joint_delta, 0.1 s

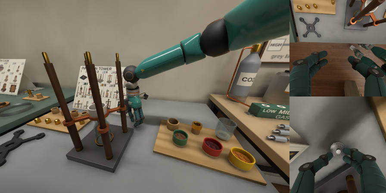R joints 71 54 -80 76 -96 68 38, 517 -284 767, -1 -1 -100, -100 1 0, 24, tips 0 -21 146, 12 20 146, -12 20 147. L joints 106 47 -78 85 -76 92 -83, 499 99 1061, 1 1 -100, -81 -59 -1, 51, tips 0 35 146, 12 -34 147, -12 -33 147. Torso joints 481. Base. Head -41 23. Camera 179 -60 1073, 70 -60 -39, -65 -76 0

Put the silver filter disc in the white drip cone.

R495495498494496494499501t500500500i500500501m500500500 L500500500500500500500501t500500500i500501500m500500500 B500500500
